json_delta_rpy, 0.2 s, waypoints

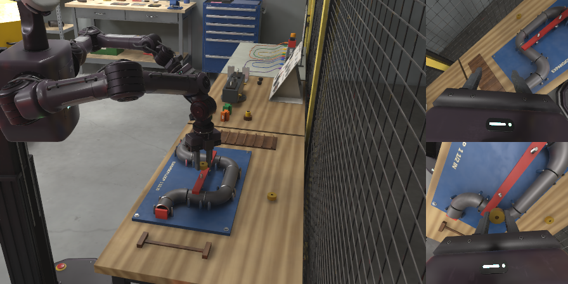R 570 -80 131, 0 0 -100, 89 45 0, 32. L 556 334 238, 66 -39 -64, -73 -54 -42, 67. Base. Camera 523 -1260 818, 6 89 -45, 100 -5 2

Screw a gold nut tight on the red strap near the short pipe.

{"right": {"position": {"x": -2.9, "y": 33.9, "z": 5.1}, "rotation": {"roll": 0.2, "pitch": 0.2, "yaw": 3.4}, "grip": 0.00}, "left": {"position": {"x": -0.1, "y": 0.2, "z": 0.1}, "rotation": {"roll": 0.1, "pitch": 0.2, "yaw": 0.0}}, "base": {"forward": 0.2, "left": 0.1, "turn_left": 0.0}}
